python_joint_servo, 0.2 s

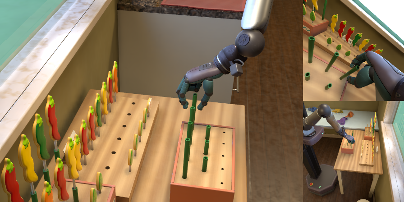R joints 13 55 42 124 35 -44 -45, 473 190 177, 8 9 -99, 98 18 10, 26, tips 15 26 125, 23 67 126, 7 67 126, -10 40 65, -22 39 59. Torso joints 821. Base. Camera 250 1181 863, 28 -78 -56, -94 -34 2
arm.servo_j([0.223, 0.953, 0.740, 2.168, 0.613, -0.770, -0.784])
arm.gripper.move(0.026)
arm.move_thumb(0.015, 0.026, 0.125)
arm.move_index(0.023, 0.067, 0.126)
arm.move_middle(0.007, 0.067, 0.126)
arm.move_ring(-0.010, 0.040, 0.065)
arm.move_little(-0.022, 0.039, 0.059)
torso.move(0.821)
base.move(0.000, 0.000, 0.000)

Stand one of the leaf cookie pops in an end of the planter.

arm.servo_j([0.227, 0.901, 0.753, 2.181, 0.655, -0.741, -0.797])
arm.gripper.move(0.025)
arm.move_ring(-0.010, 0.040, 0.066)
